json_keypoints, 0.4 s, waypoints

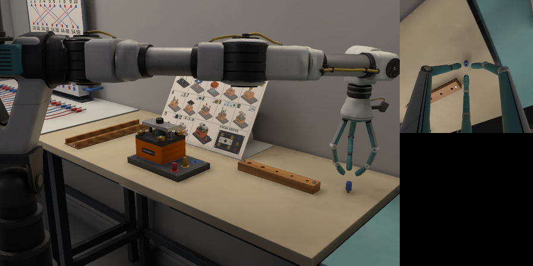R 98 -881 69, 0 1 -100, -98 21 1, 30, tips 0 -21 200, 18 10 199, -18 11 200. Base. Camera -1012 -504 532, 95 2 -31, 2 -100 -1
{"arm": {"points": [98.3, -882.6, 188.6, 122.1, -886.1, 68.5, 73.7, -875.8, 68.8], "thumb": [0.0, -21.5, 199.5], "index": [18.1, 10.3, 199.2], "middle": [-18.4, 10.5, 199.5]}, "base": [0.0, 0.0, 0.000]}

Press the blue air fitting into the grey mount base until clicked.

{"arm": {"points": [97.5, -884.0, 184.8, 121.3, -889.4, 64.7, 72.8, -879.1, 64.9], "thumb": [0.0, -21.6, 199.5], "index": [18.1, 10.4, 199.1], "middle": [-18.5, 10.5, 199.5]}, "base": [0.1, -0.1, 0.000]}
